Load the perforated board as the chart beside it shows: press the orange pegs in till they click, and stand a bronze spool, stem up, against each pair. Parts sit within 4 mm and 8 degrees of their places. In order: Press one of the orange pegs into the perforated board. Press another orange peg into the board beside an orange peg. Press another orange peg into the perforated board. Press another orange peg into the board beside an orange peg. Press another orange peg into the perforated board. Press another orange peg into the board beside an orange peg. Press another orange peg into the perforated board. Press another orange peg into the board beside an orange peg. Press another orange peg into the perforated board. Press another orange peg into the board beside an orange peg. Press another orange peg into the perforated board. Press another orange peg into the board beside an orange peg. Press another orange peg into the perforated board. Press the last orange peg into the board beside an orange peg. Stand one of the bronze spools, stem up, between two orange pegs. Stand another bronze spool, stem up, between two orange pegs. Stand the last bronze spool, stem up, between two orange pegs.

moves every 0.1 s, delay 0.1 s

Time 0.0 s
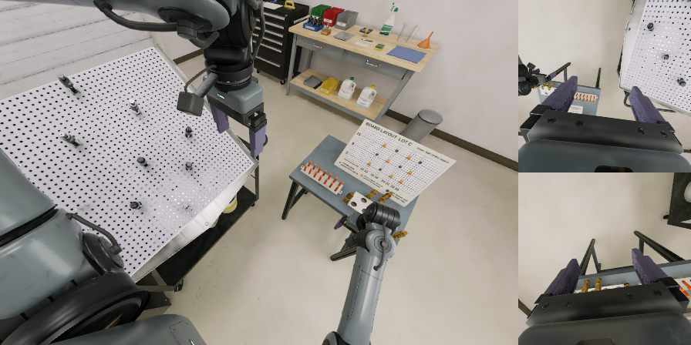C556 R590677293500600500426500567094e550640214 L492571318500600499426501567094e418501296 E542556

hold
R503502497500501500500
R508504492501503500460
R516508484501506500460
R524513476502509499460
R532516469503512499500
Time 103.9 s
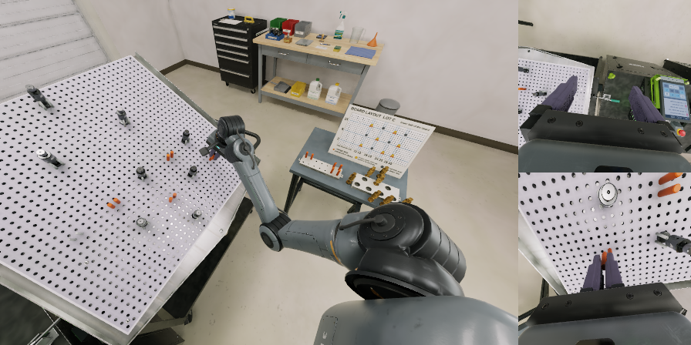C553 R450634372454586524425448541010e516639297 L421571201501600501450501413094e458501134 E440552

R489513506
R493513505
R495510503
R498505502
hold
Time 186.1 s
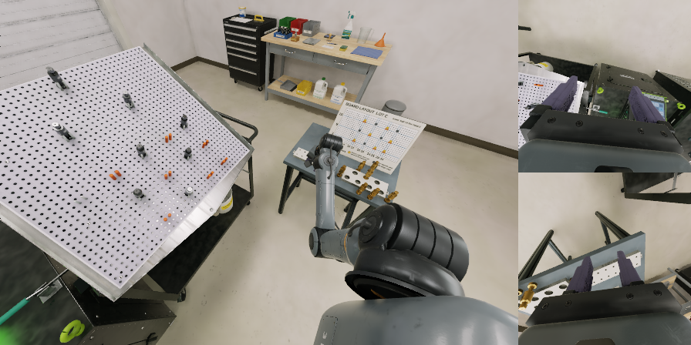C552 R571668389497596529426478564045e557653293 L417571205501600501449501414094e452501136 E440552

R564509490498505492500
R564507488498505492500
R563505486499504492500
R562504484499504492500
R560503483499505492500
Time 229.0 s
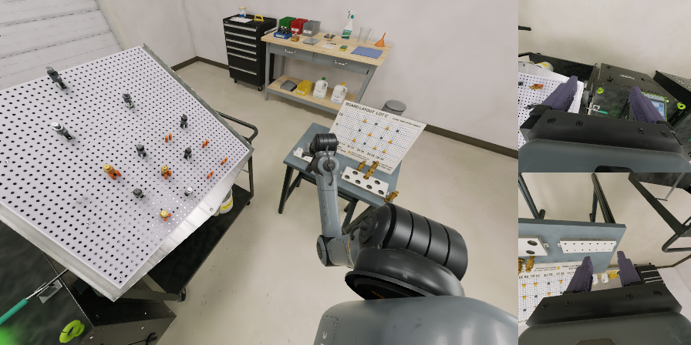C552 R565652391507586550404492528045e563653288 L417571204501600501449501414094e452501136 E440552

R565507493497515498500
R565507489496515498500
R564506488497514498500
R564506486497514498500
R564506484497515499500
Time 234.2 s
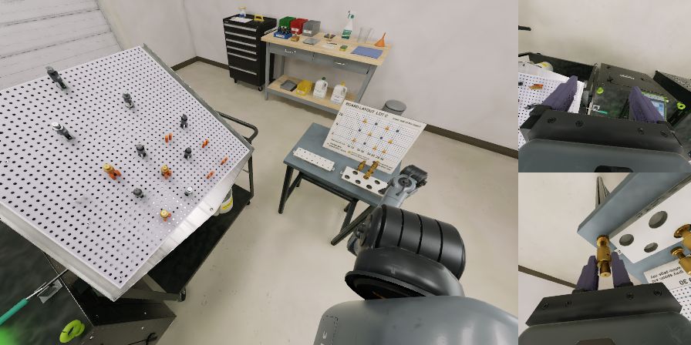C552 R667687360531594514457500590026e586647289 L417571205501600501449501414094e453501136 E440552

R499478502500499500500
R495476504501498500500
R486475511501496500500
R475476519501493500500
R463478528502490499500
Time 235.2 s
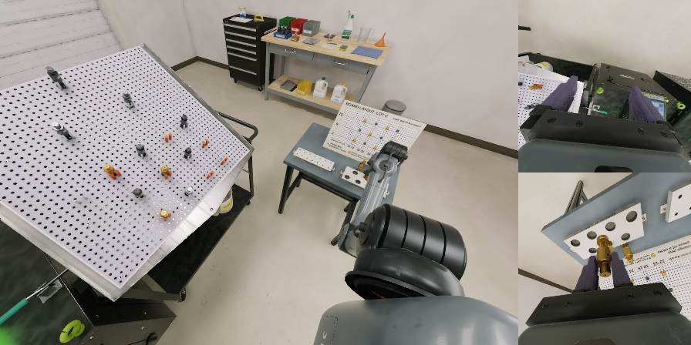C552 R631665383524592531430495571026e576649294 L417571205501600500449501414094e453500136 E440552

R439488530504485502500
R439488528504485502500
R438488526504486502500
R436488525504486502500
R436487524504485502500
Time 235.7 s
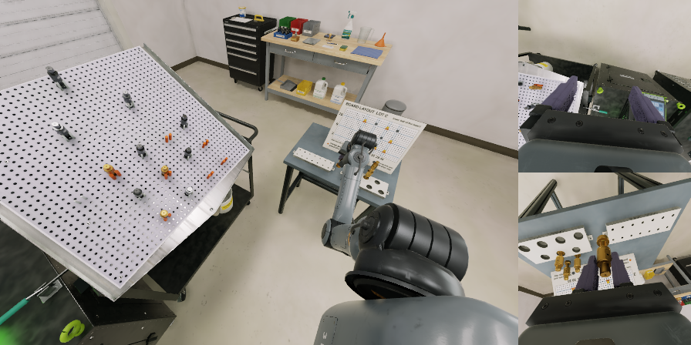C552 R593658399509590543412487546026e563650299 L417571205501600500449501414094e453500136 E440552

R436486523504485502500
R436484521504486502500
R436484518505486502500
R435484516505486503500
R434483515505486503500
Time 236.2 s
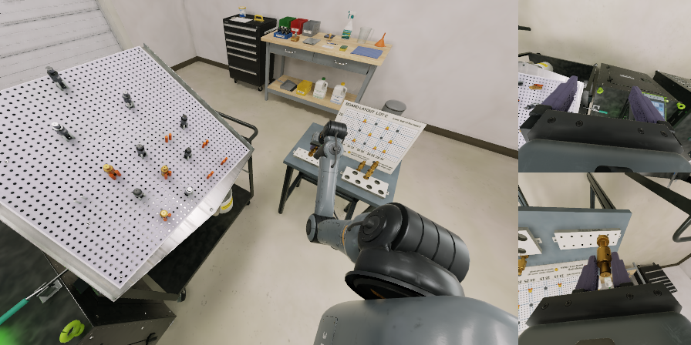C552 R561651409495587550404481522026e550648304 L417571204501600500449501414094e453501136 E440552

R434481514505486502500
R435480513505486502500
R435480510505486502500
R435479508505486502500
R435478506505486502500
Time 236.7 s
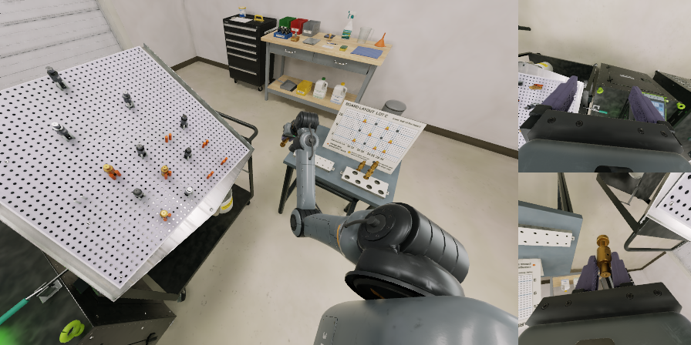C552 R525640415478581554403478494026e536644309 L417571204501600500449501414094e453500136 E440552

R435478505505486502500
R435477503505486501500
R435476500506486501500
R436475498506486501500
R436475496506487501500
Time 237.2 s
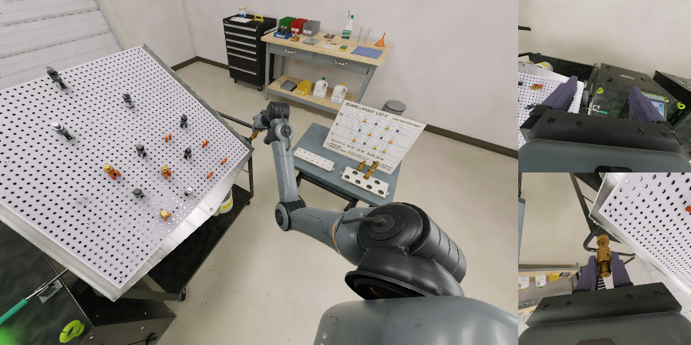C552 R485627416461575553409478464026e523637313 L417571204501600500449501414094e453501136 E440552

R436475494506487501500
R436475492506486501500
R437475489506486500500
R438476487506487500500
R438477485507487500500
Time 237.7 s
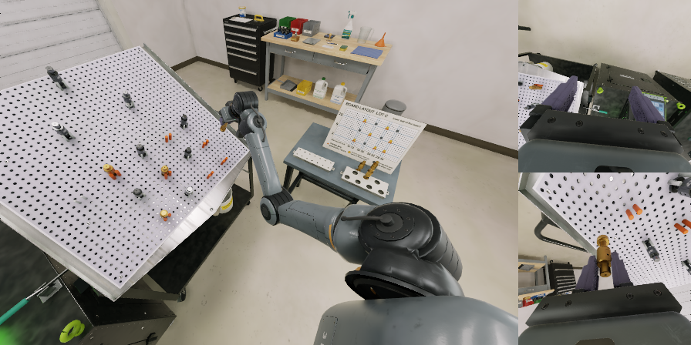C552 R450613411448569550422484440026e511627315 L417571205501600501449501414094e453500136 E440552

R437478483507486500500
R437480481507487499500e483481504
R439482480507487499500e485481504
R442487480507488499500
R446492480506489499500
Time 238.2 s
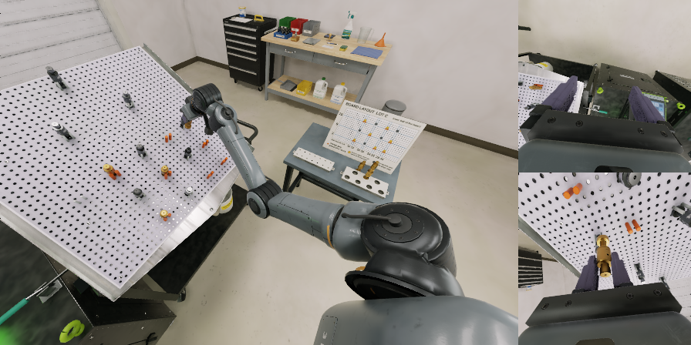C552 R420605402439565545437494423026e502617317 L417571205501600501449501414094e453500136 E440552

R454500484505491499500
R463507490504493500500
R473514497502496500500
R482518503501498500500
R490516505
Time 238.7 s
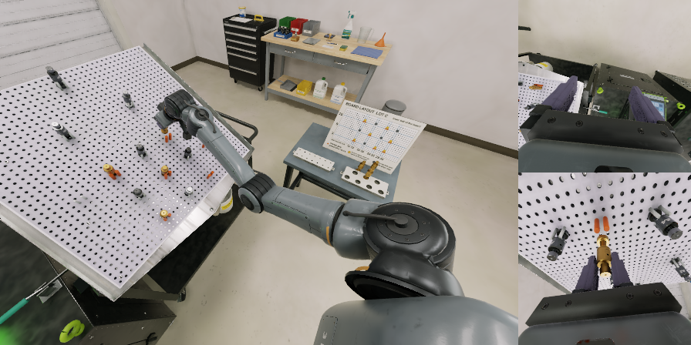C552 R401609397435563542446500416026e497610318 L417571205501600501449501414094e453500136 E440552

R495511504
R498505502
hold
hold
hold
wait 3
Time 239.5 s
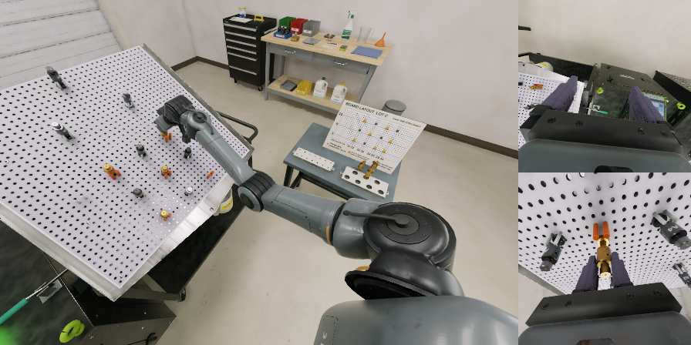C552 R399612398435563542446500416026e497610318 L417571205501600501449501414094e452501136 E440552

hold
R499500501
hold
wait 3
R498505501
R497510502
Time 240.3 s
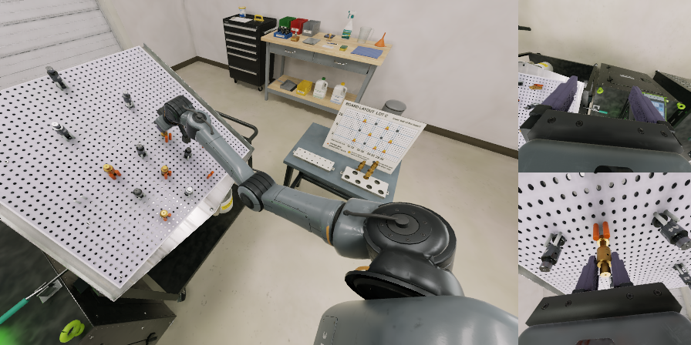C552 R399613399435563542446500416026e497610318 L417571205501600501449501414094e452501136 E440552

R497511501
R498508501
R500505500
R501503500
hold
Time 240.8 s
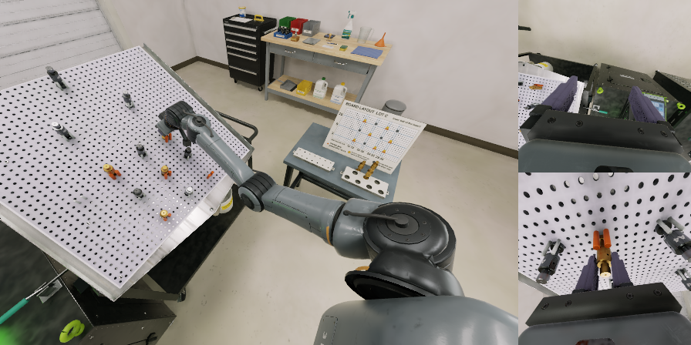C552 R398618399435563542446500416026e498611318 L417571205501600501449501414094e452501136 E440552

hold
R500501500500500500519
hold
hold
hold
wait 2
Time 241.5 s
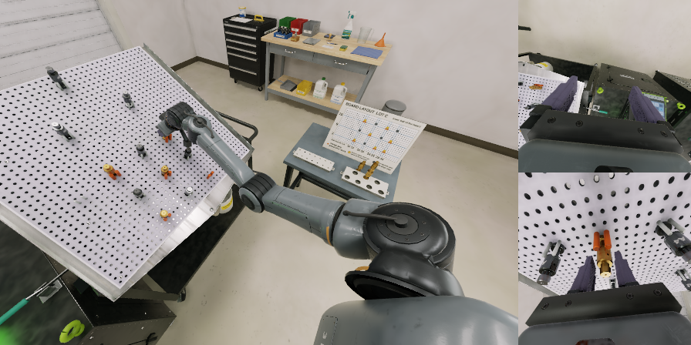C552 R398618399435563542446500416045e498611318 L417571205501600501449501414094e453501136 E440552

hold
hold
R503494498
R506487496
R510482495
R514480495
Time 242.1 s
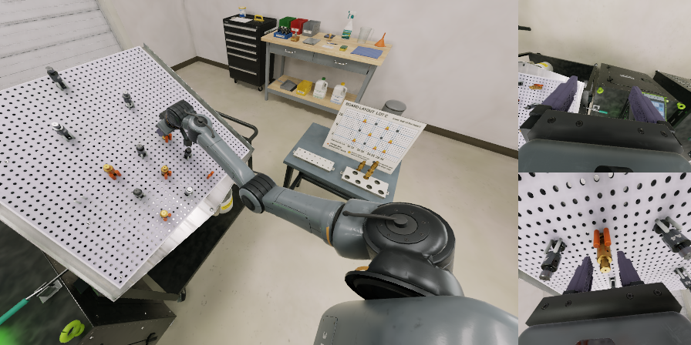C552 R401613398435563542446500416045e498613317 L417571205501600501449501414094e453501136 E440552

R522482500498502500500
R531488507497505499500
R543497515496507499500
R551503521495509499500
R556509524495510499500
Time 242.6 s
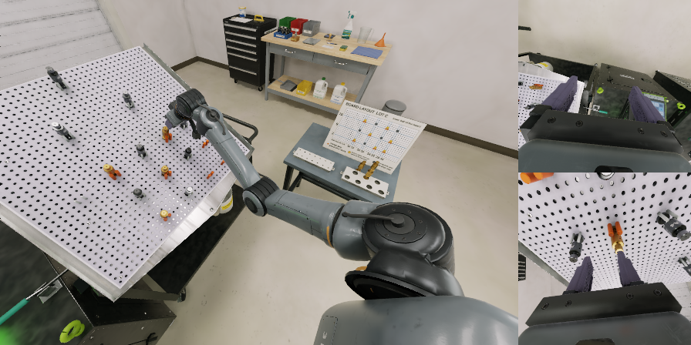C552 R418608401439565544439496421045e503618317 L417571205501600501449501414094e453501136 E440552

R558512524495511499500
R558515523494511499500
R558516522494511499500
R559518520495511498500
R560519518495511498500
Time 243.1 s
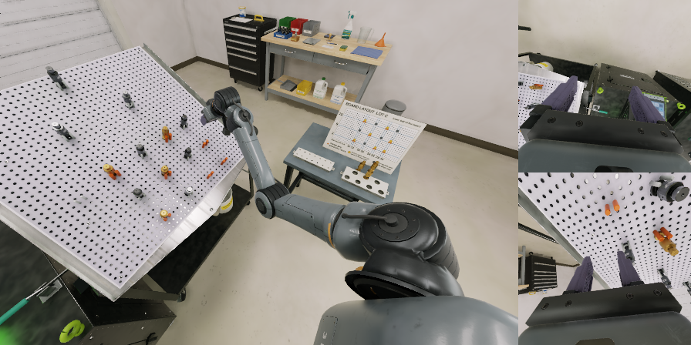C552 R453617415451572549423490438045e512626319 L417571205501600501449501414094e452501136 E440552

R560519517495511498500
R559518515496511498500
R560518513496511498500
R561519511496511498500
R561518510496511498500
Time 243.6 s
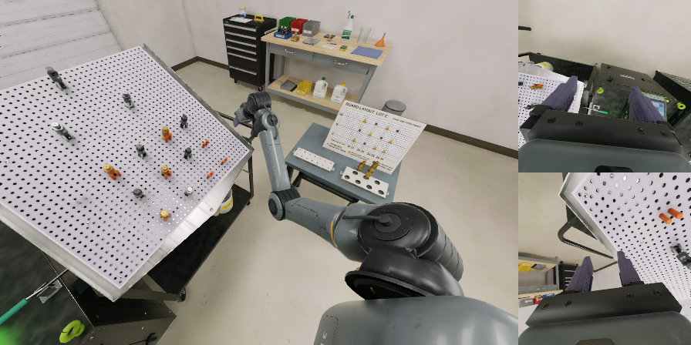C552 R483626422462577552412488454045e523632319 L417571204501600501449501414094e453501136 E440552

R561518508496511498500
R561518506496511498500
R562517504496511497500
R562517502496511497500
R563516501496511498500
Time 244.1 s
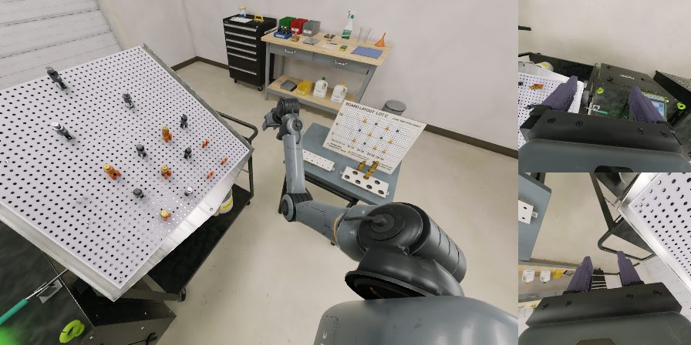C552 R521637425478582552403489476045e535637319 L417571205501600501449501414094e452501136 E440552

R563516499496511498500
R562515497496511497500
R562514496496511497500
R563514494497511498500
R563513492497511498500
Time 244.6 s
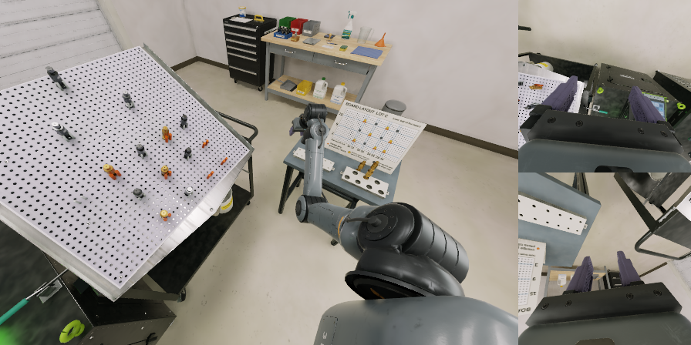C552 R552644424490586550400491495045e548641317 L417571205501600501449501414094e452501136 E440552

R563513491496511497500
R563512490496511497500
R562511488497511498500
R561512486497511498500
R562511485496512498500
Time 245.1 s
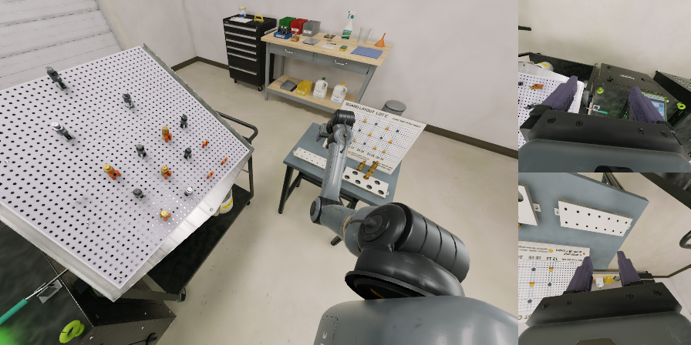C552 R587651418503589545402495517045e561642315 L417571205501600501449501414094e452501136 E440552

R562510484496512498500
R561510482497511499500
R560511480497511499500
R559513479497511499500
R558513479497511500500
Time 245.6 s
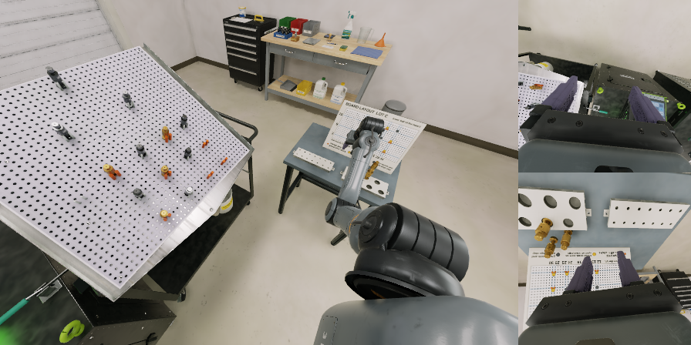C552 R621657408514592537407499538045e575641313 L417571204501600501449501414094e452501136 E440552

R556515479497511500500
R549518480497510500500
R541520481498509501500
R528522486499507501500
R517522491499504500500
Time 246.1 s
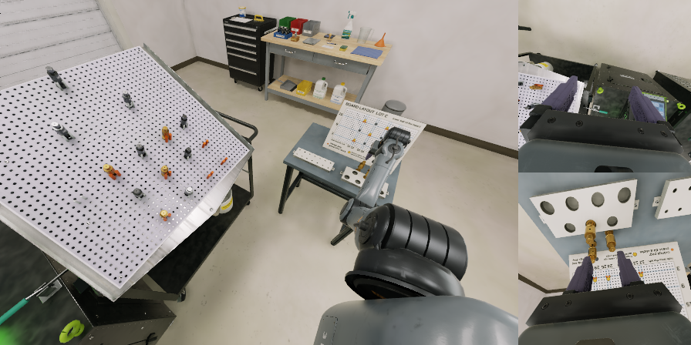C552 R647667397518594530416499554045e584639311 L417571205501600501449501414094e452501136 E440552

R508518496499502500500
R502512499
R500505500
hold
hold
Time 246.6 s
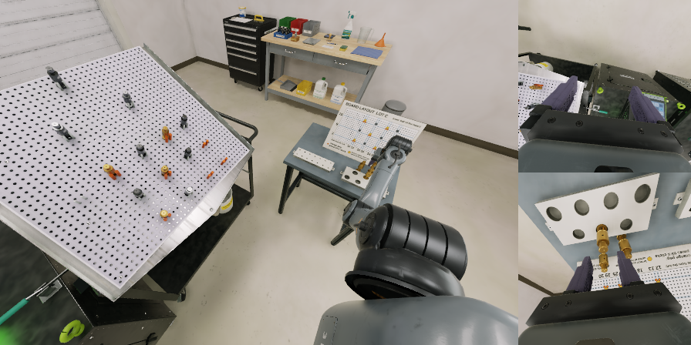C552 R651674395519594528417500556045e585639310 L417571205501600501449501414094e452501136 E440552

hold
R500501500
hold
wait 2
R499507500
R499515500
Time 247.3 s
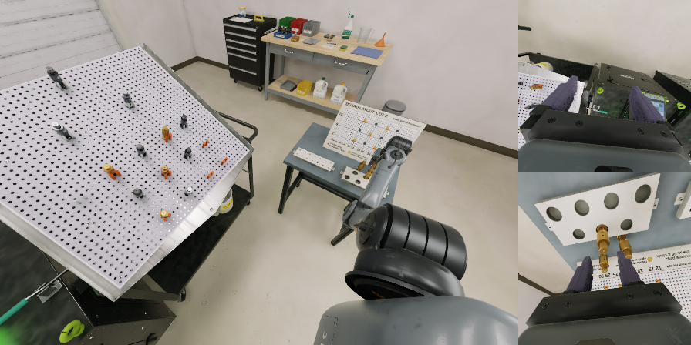C552 R651675395519594528417500556045e584640310 L417571205501600501449501414094e453501136 E440552

R499521499
R500523500
R500520500
R500514500500500500460
R500508500500500500460
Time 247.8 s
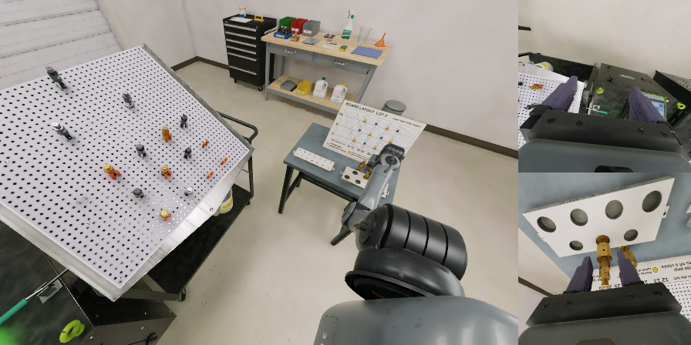C552 R650686395519594528417500556045e584641309 L417571205501600501449501414094e453501136 E440552

R500504500500500499460
R500502500
R500501500500500500500
R500500500500500500463
hold
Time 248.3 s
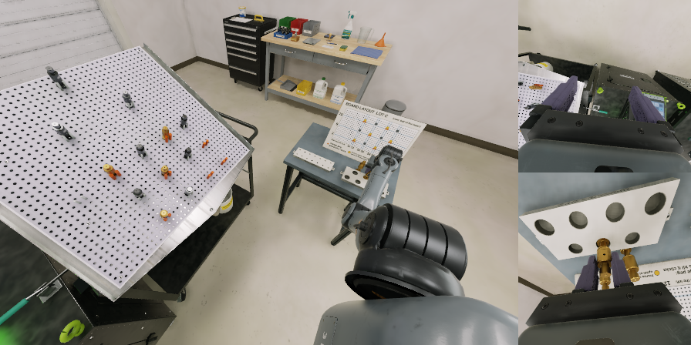C552 R650687395520594528417500556026e584641308 L417571205501600501449501414094e453501136 E440552

hold
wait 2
R500492500
R500484500
R499478502
R495475503500499500500
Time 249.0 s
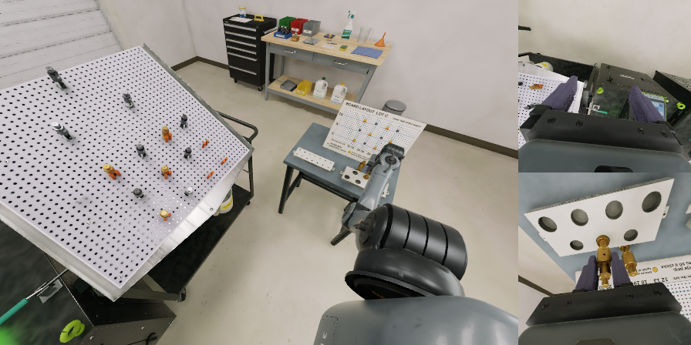C552 R650682395520594528417501556026e584641309 L417571205501600501449501414094e453501136 E440552

R484472506501497500500
R472473510501495500500
R457478513501493499500
R447482514502492498500
R441485513502491499500
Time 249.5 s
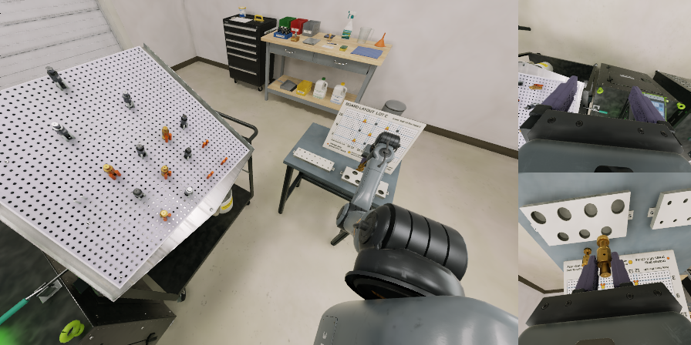C552 R632669400518593532412501548026e577643308 L417571205501600500449501414094e452500136 E440552

R440488511502490499500
R438490509503490499500
R437491506503490500500
R437492504503490500500
R437491503504490501500
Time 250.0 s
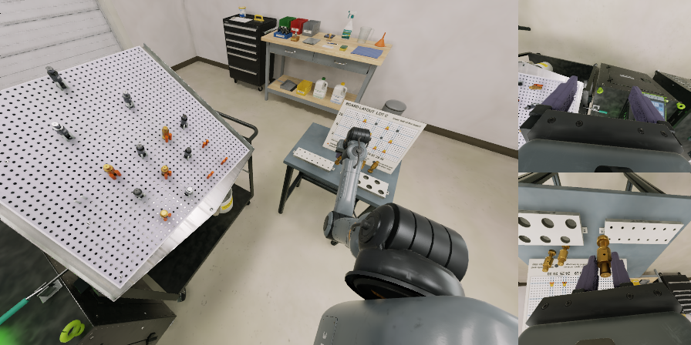C552 R598663404513591539405501530026e566648303 L417571205501600500449501414094e453500137 E440552

R437491501504490501500
R436492499504490501500
R437492497504490502500
R437490496504490503500
R437489494504489503500
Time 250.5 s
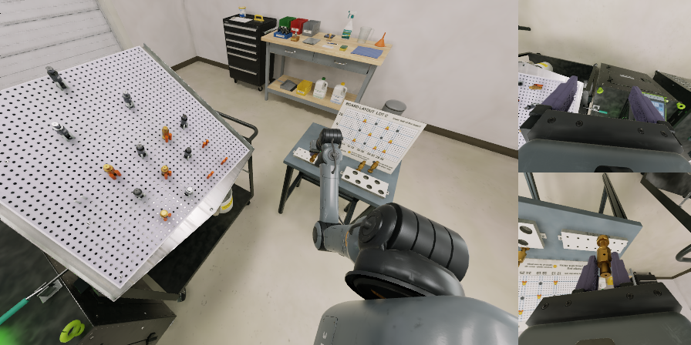C552 R559658403501588548401496510026e556651297 L417571205501600500449501414094e453500137 E440552

R437488492505489503500
R437488490505490503500
R438487489504490503500
R439487487504489504500
R439485486505489504500
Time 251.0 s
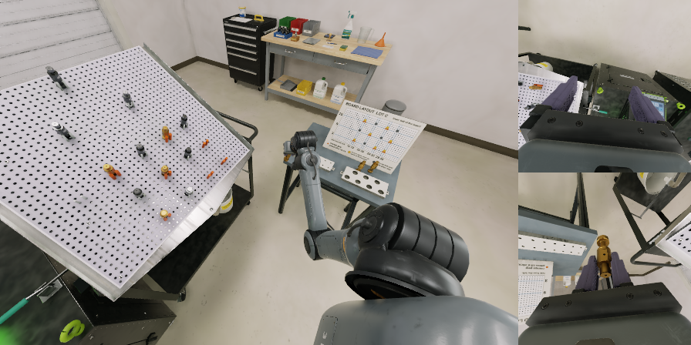C552 R528652398487583554401490491026e548653292 L417571205501600501449501414094e453500137 E440552

R439485484505489504500
R440484483505488505500
R440483481505488505500
R440483479505489505500
R442483478505488505500
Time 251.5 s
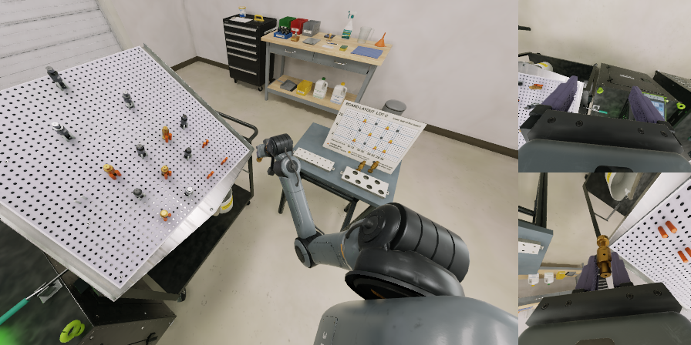C552 R495643388469576557406484469026e541653288 L417571205501600500449501414094e453500136 E440552

R442483477505488505500
R441485475505488504500
R443487475505488504500
R445490476505488504500
R447494477505488503500
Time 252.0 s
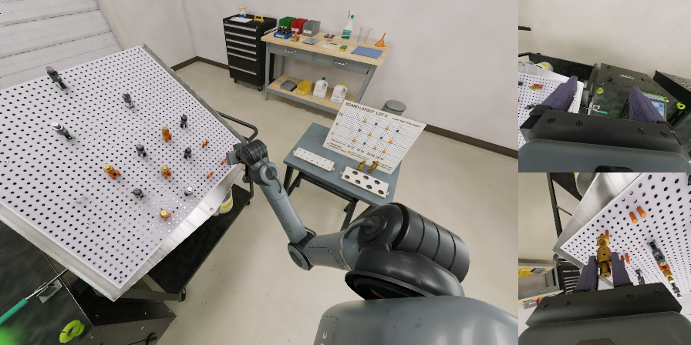C552 R463636374451568554417482447026e535652287 L417571205501600500449501414094e452501136 E440552

R455502482504490503500
R463509489503493502500e500499504
R474515496502496501500e504499508
R484518503
R490516504
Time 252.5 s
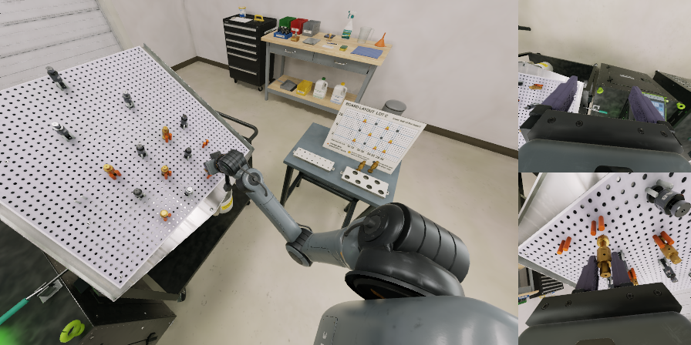C552 R444641370443564551424483437026e535651290 L417571205501600501449501414094e453501136 E440552

R494510503
R498504503
hold
hold
hold
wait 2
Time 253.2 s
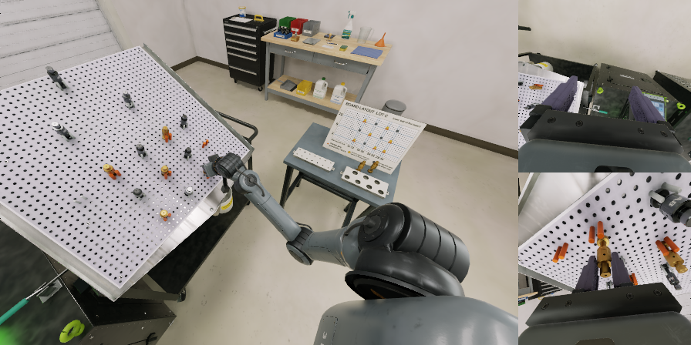C552 R443644370443564551424482437026e536651291 L417571205501600501449501414094e452501136 E440552

hold
R499505501
R499511502
R499511501
R499509501
R499506500
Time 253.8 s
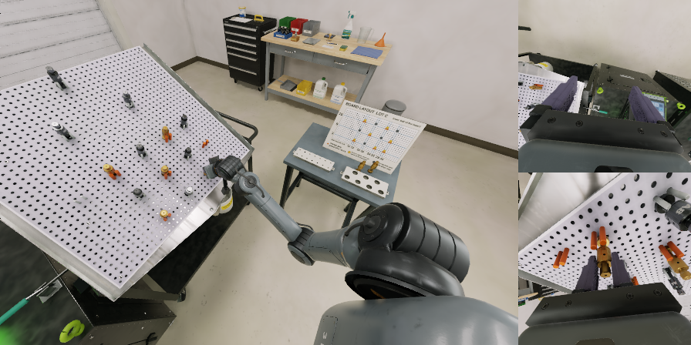C552 R442649371443564551424482437026e537651290 L417571205501600501449501414094e452501136 E440552

R500503500
hold
R500500500
hold
hold
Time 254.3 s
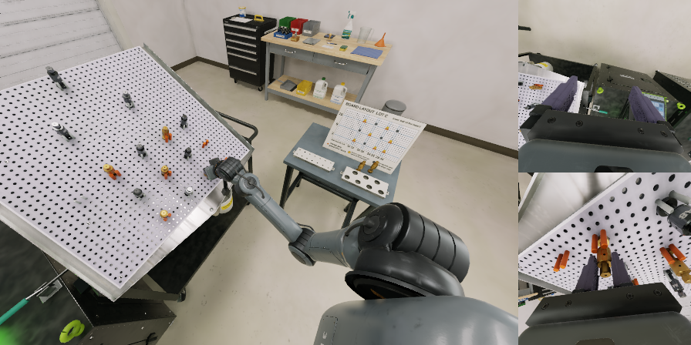C552 R442650371443564551424482437026e537651290 L417571205501600501449501414094e453501136 E440552

R500501500500500500519
hold
hold
hold
hold
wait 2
